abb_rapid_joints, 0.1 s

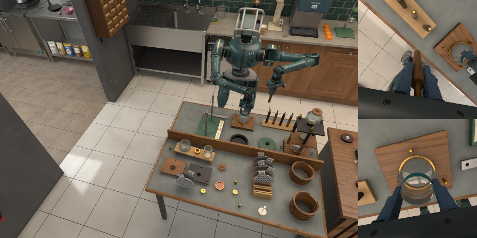R joints 72 -6 -81 66 68 -93 71, 467 98 121, 2 0 -100, -1 -100 0, 53. L joints 125 65 -115 123 -74 88 -95, 369 269 281, 1 0 -100, 50 -86 0, 18. Torso joints 398. Base. Camera 1882 36 1480, -65 -24 -73, -29 95 -5
T_ROB_R: MoveAbsJ [72.1,-6.0,-80.5,65.9,68.1,-92.6,70.5], vmax, fine, tool0;
T_ROB_R: g_MoveTo 52.8;
T_ROB_L: MoveAbsJ [125.5,64.6,-115.4,122.6,-74.5,88.0,-95.4], vmax, fine, tool0;
T_ROB_L: g_MoveTo 17.8;
Set_torso [398.0];
Set_base [0.0,0.0,0.0];

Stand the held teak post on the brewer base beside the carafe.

T_ROB_R: MoveAbsJ [71.4,-6.1,-80.9,65.5,67.6,-91.9,70.3], vmax, fine, tool0;
T_ROB_R: g_MoveTo 46.8;
T_ROB_L: g_MoveTo 0.1;
Set_base [0.2,0.1,0.0];
